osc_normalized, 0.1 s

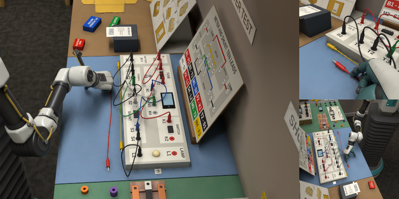R 463 -330 19, 35 35 -87, 66 -75 -4, 62, tips 15 -6 124, 15 99 125, 6 43 74, -10 40 66, -21 39 59. Base. Camera -686 -818 1131, 70 17 -69, 26 -96 3

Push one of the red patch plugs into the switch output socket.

[0.000, 0.000, 0.000, 0.000, 0.000, 0.000, -0.29, 0.000, 0.000, 0.000, 0.000, 0.000, 0.000, 0.000, 0.000, 0.000, 0.000, 0.000, 0.000, 0.000, 0.000, 0.000, 0.000, 0.000, 0.000]
